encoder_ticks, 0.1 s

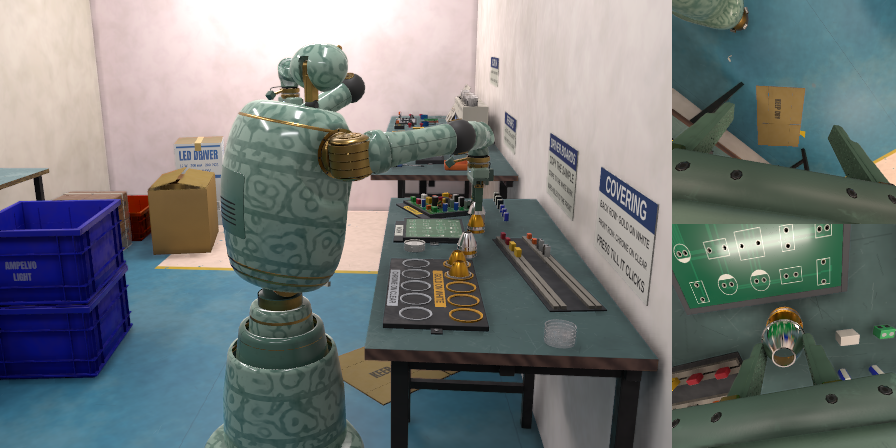R joints 109 6 -106 54 -106 98 -135, 635 -68 84, 0 -2 -100, 50 87 -1, 42. L joints 125 1 73 109 23 120 24, 289 544 272, 0 0 -100, 0 100 0, 110. Torso joints 229. Base. Camera -652 -1616 564, 44 86 -26, 89 -46 -2
3287,2121,836,2660,838,3160,517,42,3475,2059,2883,3288,2306,3409,2326,110,229,0,0,2048

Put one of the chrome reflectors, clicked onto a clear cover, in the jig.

3322,2194,840,2763,839,3169,555,37,3476,2057,2882,3290,2305,3409,2325,110,229,0,0,2048
